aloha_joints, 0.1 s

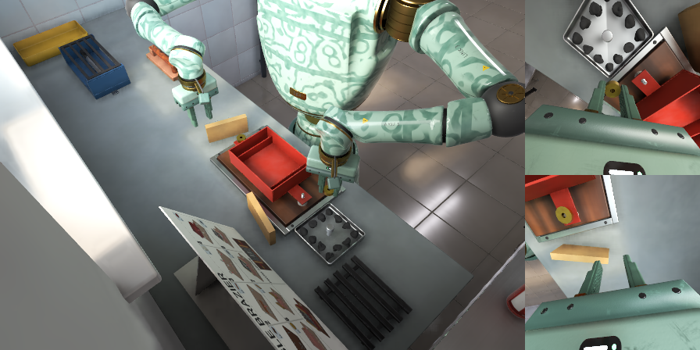R joints 78 43 -83 123 111 -114 38, 394 -163 123, 1 -2 -100, 98 -21 1, 39. L joints 96 60 -111 128 99 -87 -65, 368 249 90, 0 0 -100, 31 -95 0, 25. Torso joints 310. Base. Camera 865 490 828, -46 -42 -78, -63 78 -5
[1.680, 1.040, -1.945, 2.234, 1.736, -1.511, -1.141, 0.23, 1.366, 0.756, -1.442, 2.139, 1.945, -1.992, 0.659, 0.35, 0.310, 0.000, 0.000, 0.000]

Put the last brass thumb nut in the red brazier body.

[1.717, 0.899, -1.917, 2.172, 1.817, -1.531, -1.073, 0.00, 1.379, 0.616, -1.502, 2.160, 1.926, -1.995, 0.828, 0.35, 0.309, 0.000, 0.000, 0.000]
